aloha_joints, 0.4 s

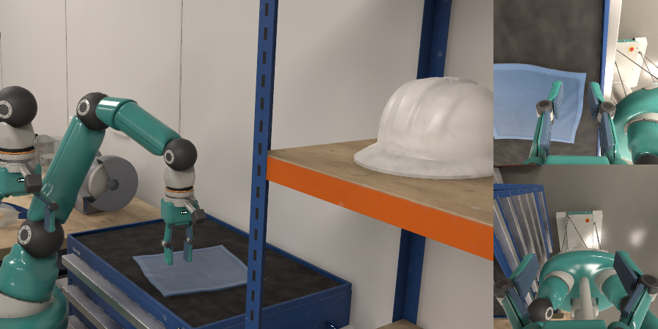R joints -42 36 56 -15 102 41, 438 31 1195, 0 0 -100, 0 -100 0, 96. L joints 18 2 101 -20 72 -19, 376 399 1064, 0 0 -100, -12 -99 0, 34. Torso joints 530. Camera 1561 -313 1597, -78 59 -22, 59 80 4
[0.319, 0.035, 1.767, -0.351, 1.249, -0.338, 0.36, -0.739, 0.625, 0.975, -0.261, 1.776, 0.716, 1.00, 0.530]

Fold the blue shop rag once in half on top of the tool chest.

[0.342, 0.061, 1.835, -0.362, 1.155, -0.371, 0.35, -0.739, 0.625, 0.976, -0.261, 1.776, 0.716, 1.00, 0.530]
